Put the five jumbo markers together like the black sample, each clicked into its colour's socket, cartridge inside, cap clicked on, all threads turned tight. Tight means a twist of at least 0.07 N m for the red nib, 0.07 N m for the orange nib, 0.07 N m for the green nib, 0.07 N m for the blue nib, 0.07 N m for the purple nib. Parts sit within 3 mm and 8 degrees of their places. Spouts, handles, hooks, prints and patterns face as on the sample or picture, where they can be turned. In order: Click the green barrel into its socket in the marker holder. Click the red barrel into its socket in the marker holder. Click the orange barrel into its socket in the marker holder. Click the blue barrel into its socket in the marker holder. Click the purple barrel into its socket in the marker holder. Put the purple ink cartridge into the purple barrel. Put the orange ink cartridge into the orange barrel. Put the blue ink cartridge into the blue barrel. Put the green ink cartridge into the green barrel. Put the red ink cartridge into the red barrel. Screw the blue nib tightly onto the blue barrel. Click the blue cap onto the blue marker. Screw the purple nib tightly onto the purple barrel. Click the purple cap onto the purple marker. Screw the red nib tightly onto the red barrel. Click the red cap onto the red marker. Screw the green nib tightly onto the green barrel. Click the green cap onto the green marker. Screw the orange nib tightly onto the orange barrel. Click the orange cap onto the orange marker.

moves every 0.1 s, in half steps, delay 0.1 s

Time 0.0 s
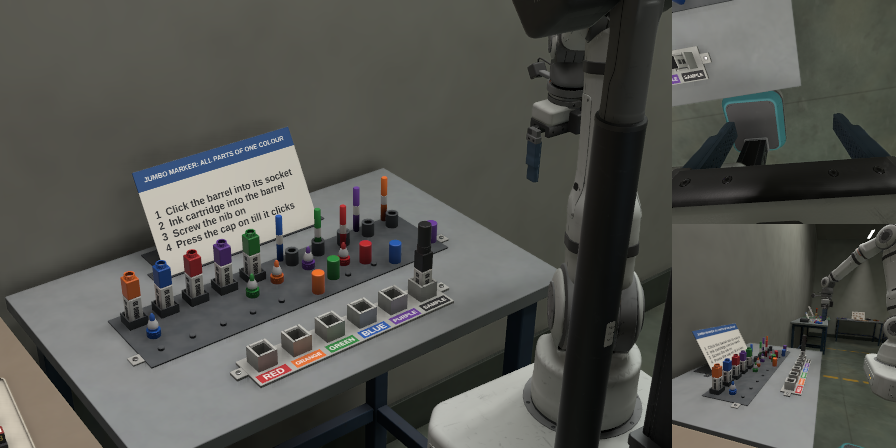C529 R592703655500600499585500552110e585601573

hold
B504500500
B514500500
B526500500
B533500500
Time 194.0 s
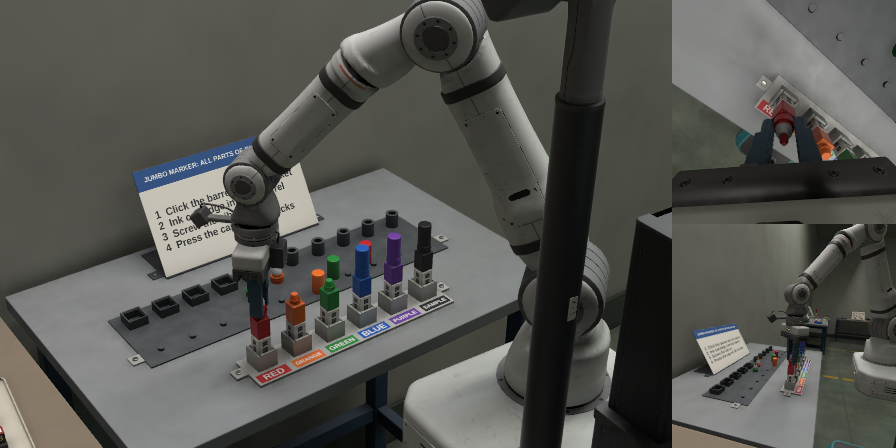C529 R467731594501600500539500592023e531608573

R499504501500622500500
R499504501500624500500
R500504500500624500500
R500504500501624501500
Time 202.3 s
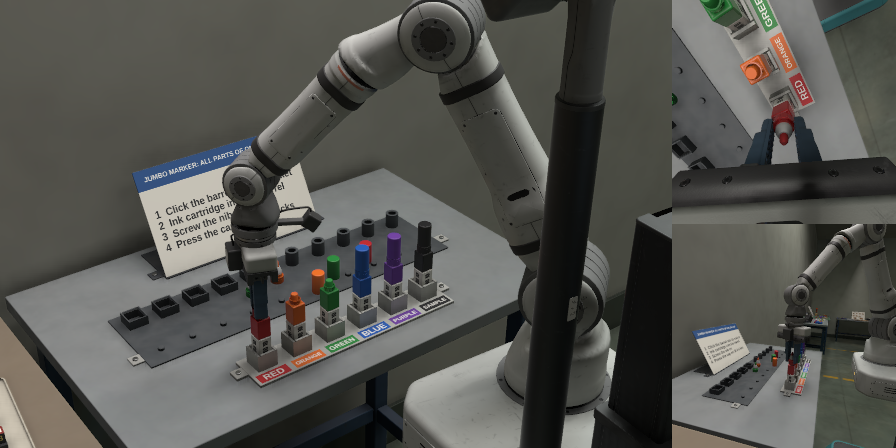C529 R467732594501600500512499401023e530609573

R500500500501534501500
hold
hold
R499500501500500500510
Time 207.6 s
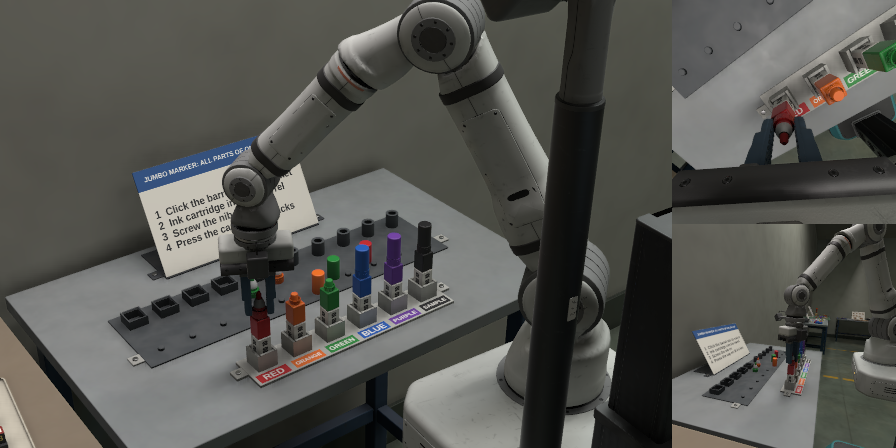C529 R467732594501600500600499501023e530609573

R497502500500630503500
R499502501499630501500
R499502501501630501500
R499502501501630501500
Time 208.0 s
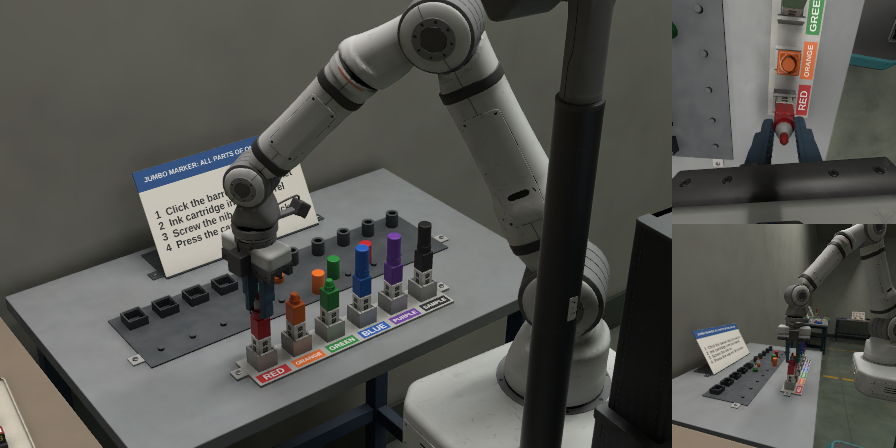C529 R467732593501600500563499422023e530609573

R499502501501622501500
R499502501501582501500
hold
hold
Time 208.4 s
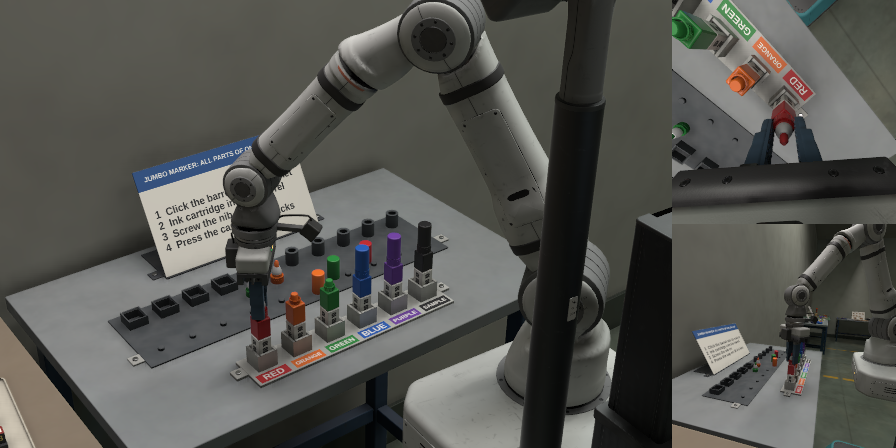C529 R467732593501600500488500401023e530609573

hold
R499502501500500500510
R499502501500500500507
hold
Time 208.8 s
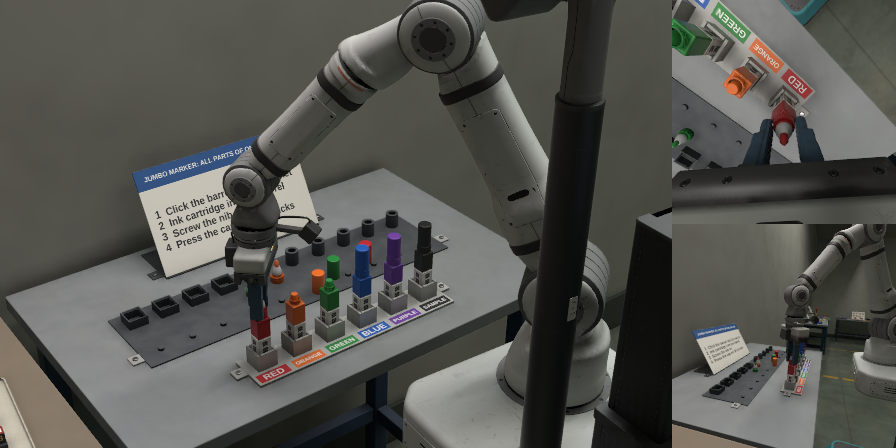C529 R466732594501600500487500401033e530609573

R500498500501498501500
R501498499501472501500
R500498500500424500500
R500498500500386500500
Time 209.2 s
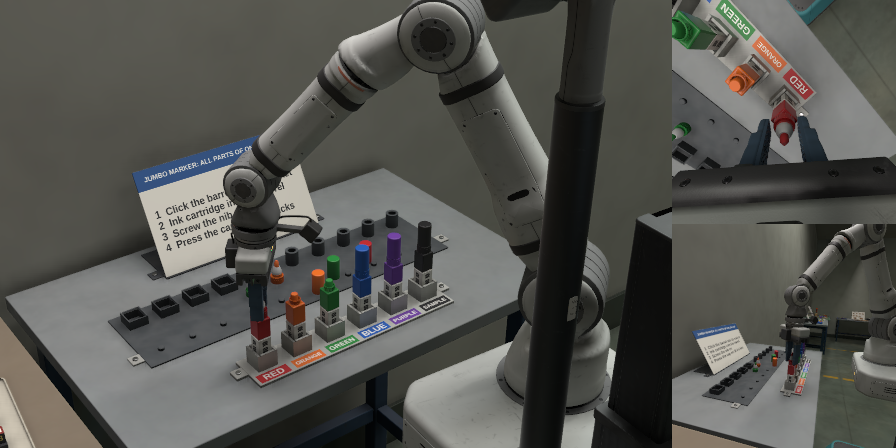C529 R467732594500600500499500400030e530609573

R500498500500372500500
R500498500500370500500
R500500500500370500500
R500500500500370500500
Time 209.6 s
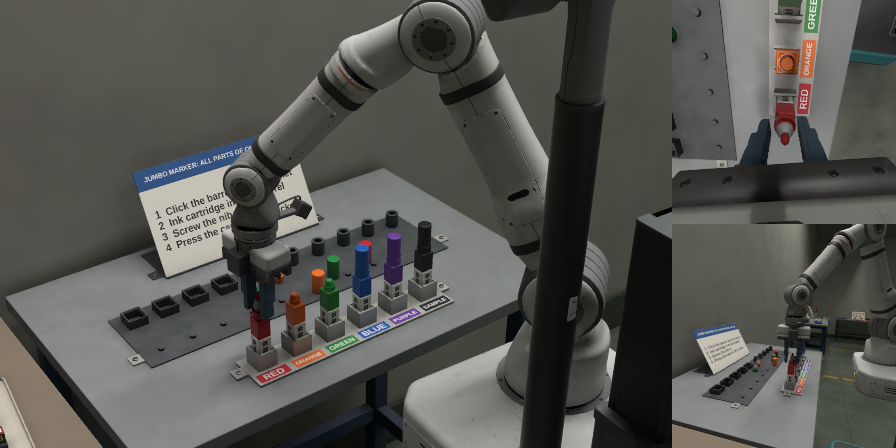C529 R466732594501600500576500435030e531608573

R501500501500370500500
R500500500500370500500
R500500500500370500500
R500500500500370500500
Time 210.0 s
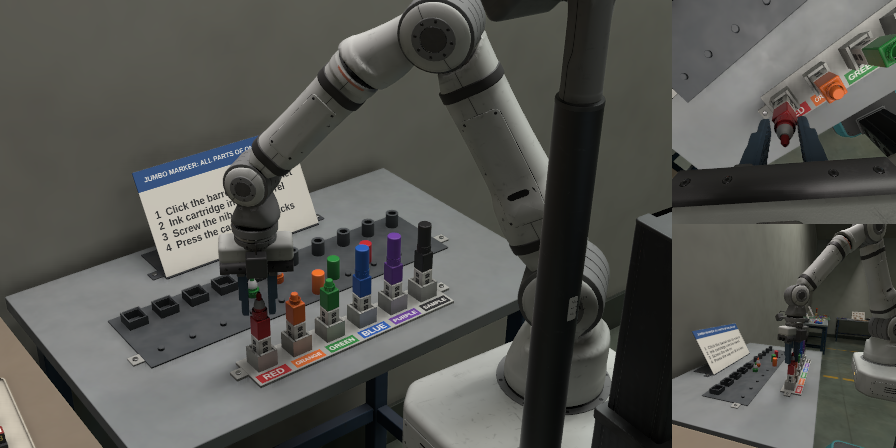C529 R466732594501600500595500530030e530609573

R500500500501370501500
R500500500501370501500
R501500499501370499500
R501498499501370499500
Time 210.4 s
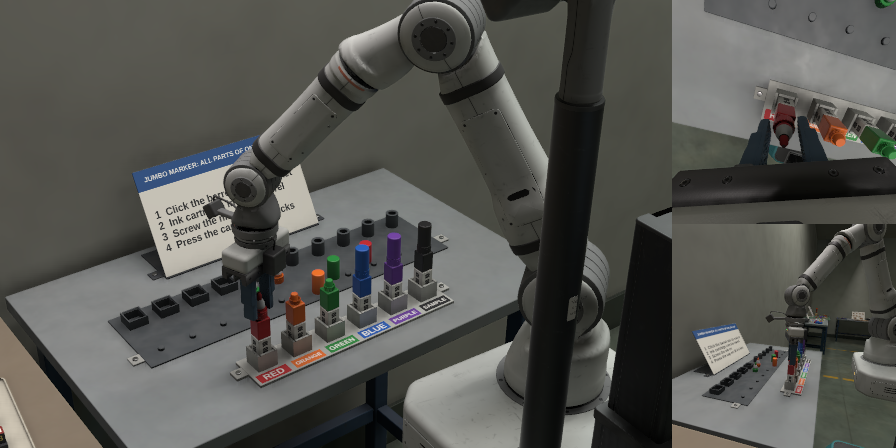C529 R467732594500600500536500593030e531608573

R500500500500370500500
R500500500500370500500
R500500500500370500500
R500500500500368500500
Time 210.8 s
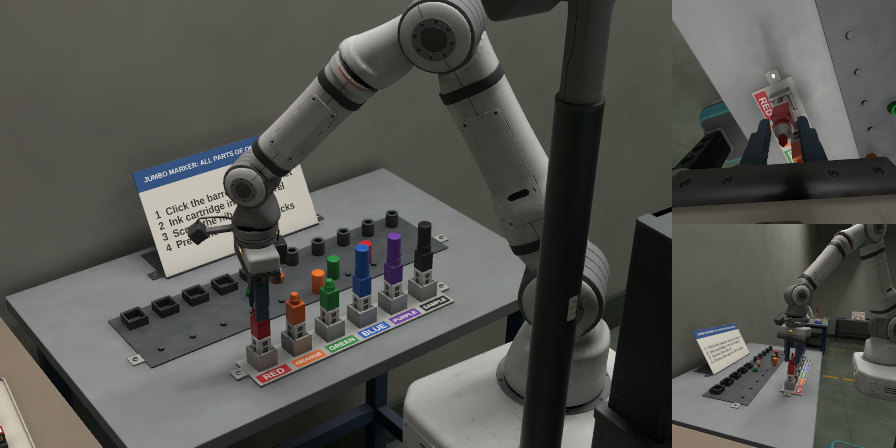C529 R466732594500600500450500586030e530609573

R500500500500368500500
R501500501500396500486
R500498500501444501500
hold
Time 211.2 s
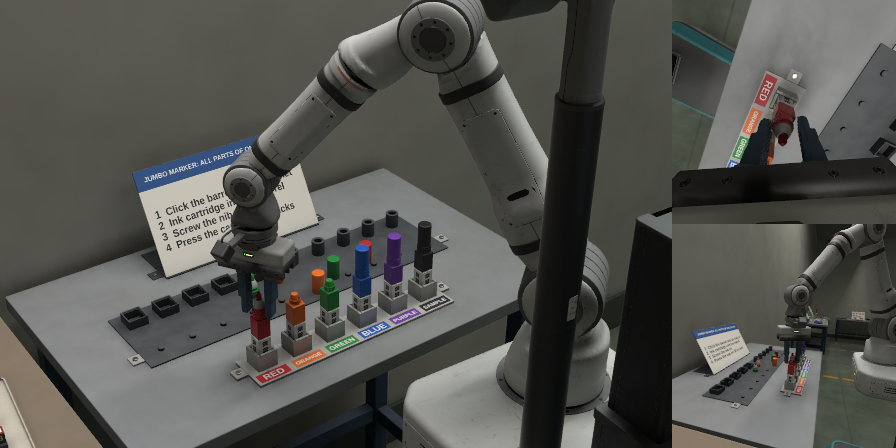C529 R467732594501600500407501536028e530609573

hold
hold
hold
R500500500500528500500
R500500500500576500500
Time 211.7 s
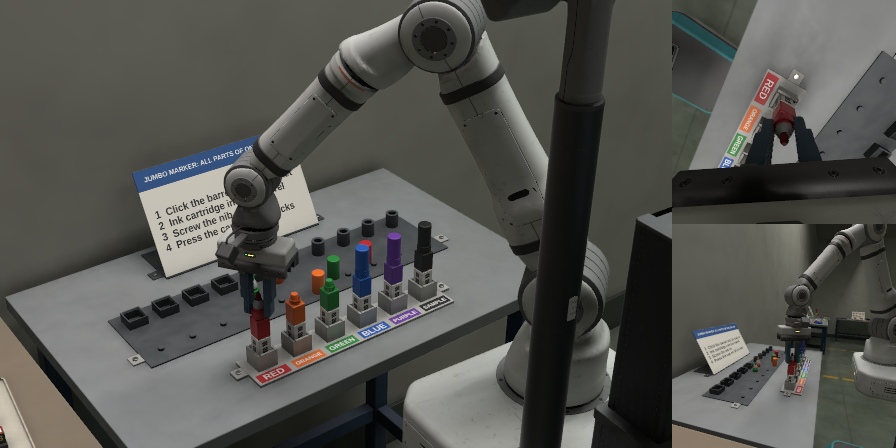C529 R467732594500600500406500534023e531608573

R500500500500614500500
R500502500500628500500
R500502500500628500500
R500502500499630501500
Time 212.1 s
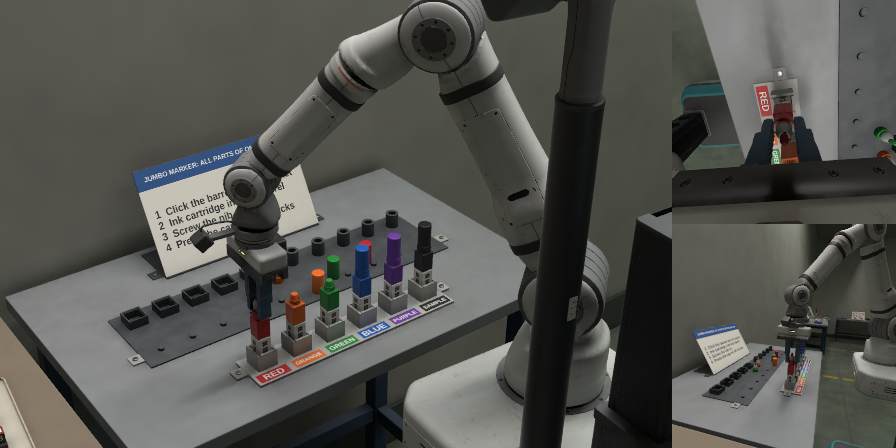C529 R467732594501600501456500590023e531608573

R499502501499630501500
R499502501499630501500
R497502500500630500500
R500502500500630500500
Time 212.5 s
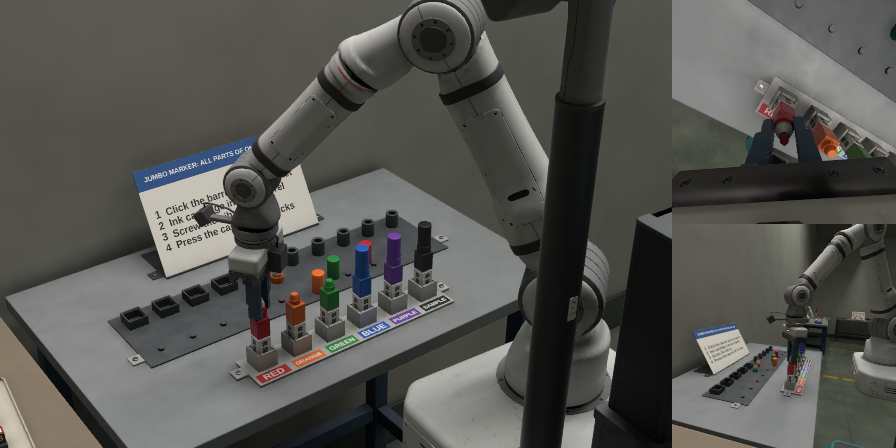C529 R467732594501600500552499585023e530609573

R500502500499630501500
R500502500500630503500
R499502501500630503500
R497502500499630501500
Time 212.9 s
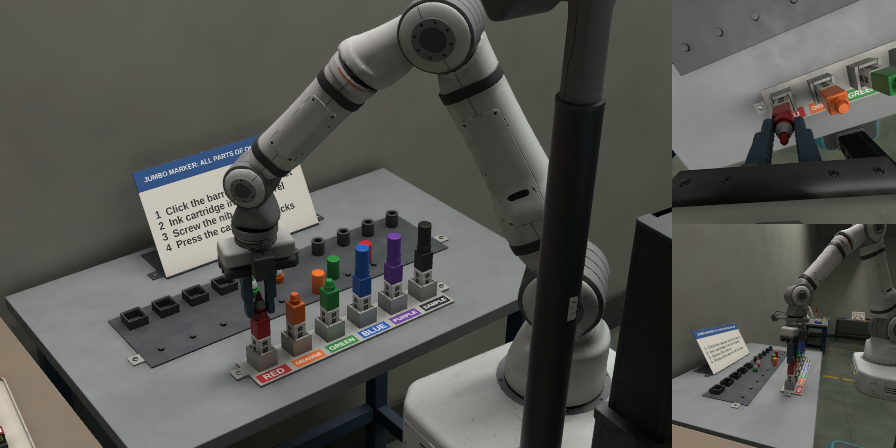C529 R467732594501600500599499513023e530609573

R497502500499632501500
R497502500501632501500
R499502501501630501500
R499502501500630503500
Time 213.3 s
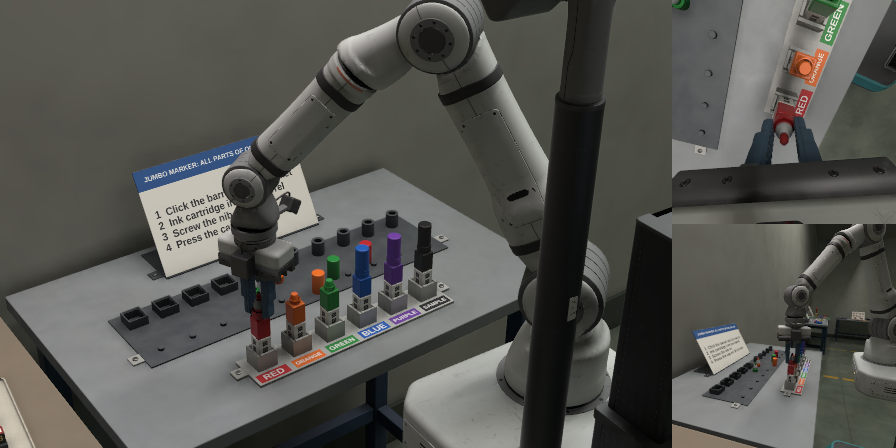C529 R467732593502600500579499438023e530609573

R499502501500630503500
R499502501501630501500
R499502501503604500504
R499502501500558500500
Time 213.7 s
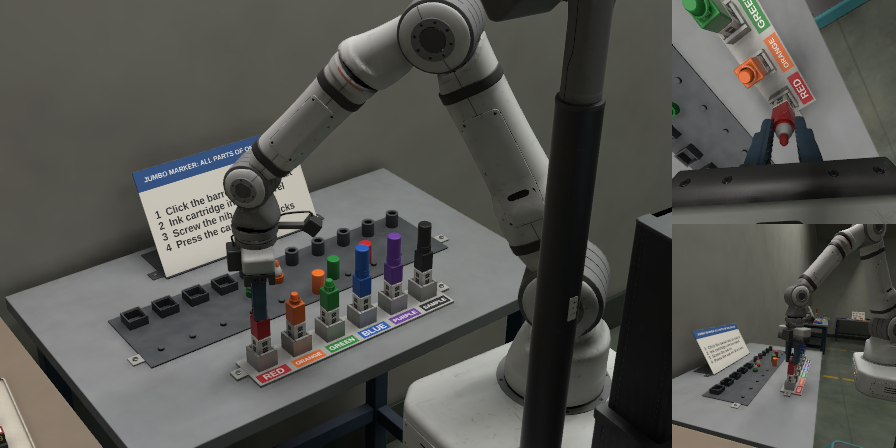C529 R467732593501600500497500400024e530609573

R499502501500520500500
hold
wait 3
R501500501500500500511
hold
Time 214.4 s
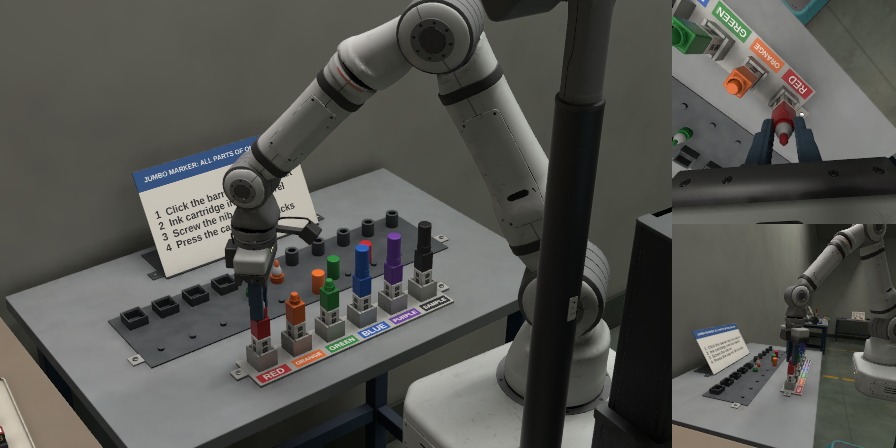C529 R466732593501600500488500401023e530609573

hold
R500500500
hold
hold
R500500500
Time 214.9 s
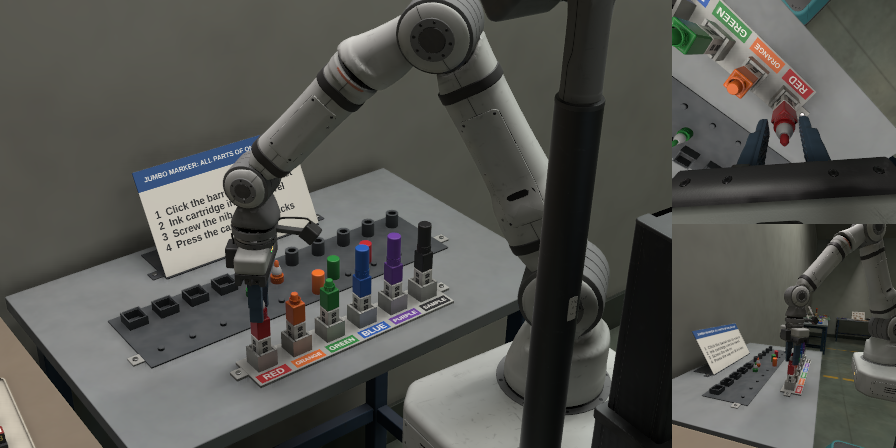C529 R467733594501600500488500401034e530609573

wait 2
R500474500
R500448500
R503416503
R508406512500494500500
R523418540500478500500
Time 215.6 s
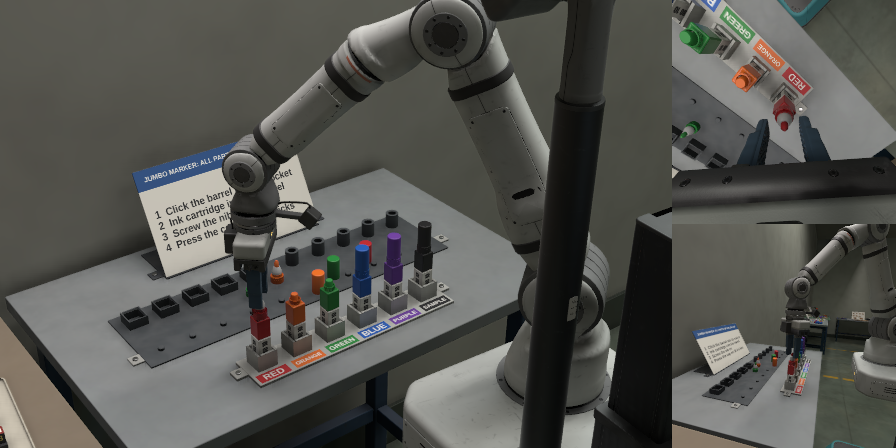C529 R467721594501600500488500401034e538605571

R540446569500462500500
R551480590500452500500
R554504595501448499500
R554520595501448499500
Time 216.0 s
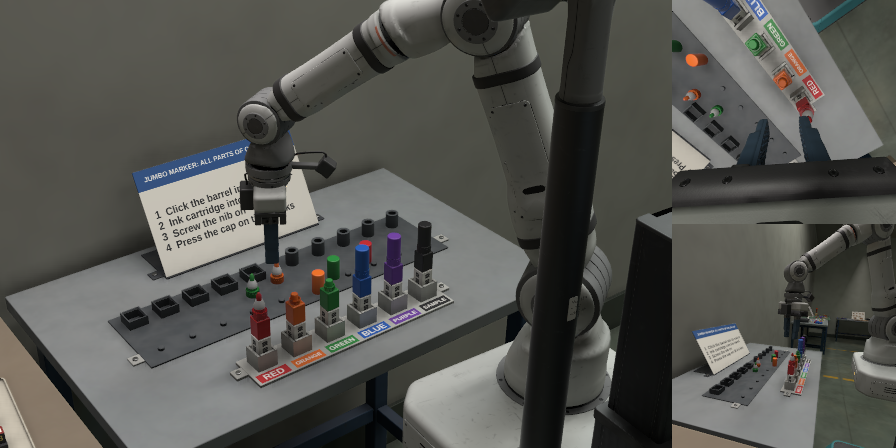C529 R473712606500600500510500401034e545603573

R554526595501448499500
R552528594500448500500
R554532593500448500500
R551534593501450499500
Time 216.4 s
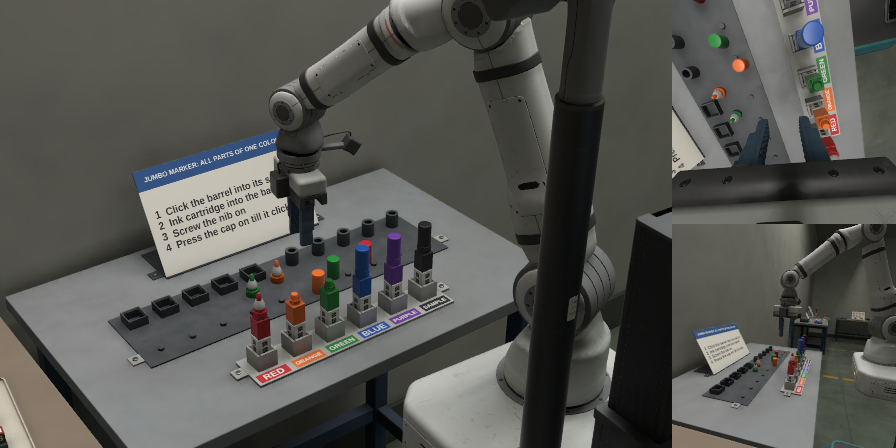C529 R485717627500600499549499413034e546604582

R552536594503450500500
R552538591503450500500
R553540590500450500500
R551542590501450499500
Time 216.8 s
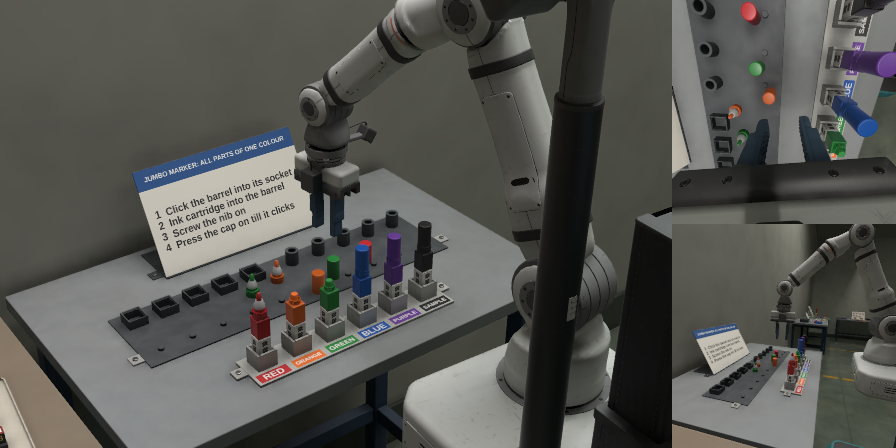C529 R496724645500600500575500434034e545608593

R548546590501450499500
R549552586501452499500
R546556580500456500500
R535554565501464501500
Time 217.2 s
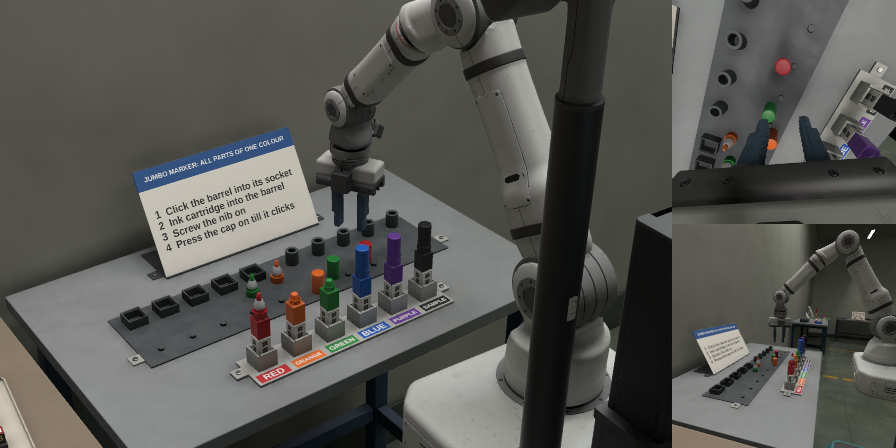C529 R506734663501600499593499463034e544615606

R526548546503474500500
R514536523503486500500
R507526510
R502512504500498500500
